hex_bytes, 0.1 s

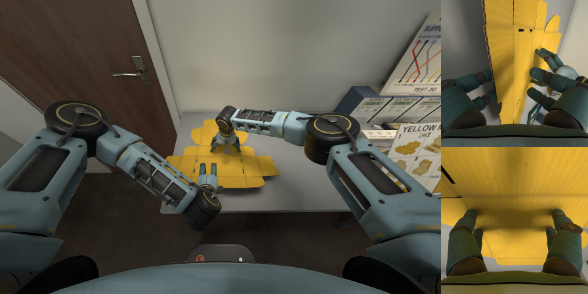R 24 568 443, 0 99 17, -100 0 -1, 112, tips 19 -67 131, 19 67 131, -19 66 131, -19 -66 131. L -41 509 247, 0 72 69, 0 -69 72, 39, tips 19 28 113, 19 -28 112, -19 -28 112, -19 28 113. Base. Head 0 52. Camera 1355, 0 79 62, 100 0 0

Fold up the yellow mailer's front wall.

8008008008008008001568008008008008008008008008008008008008017888668218037FDA4B800800800800800800800800800800800800800800800800800
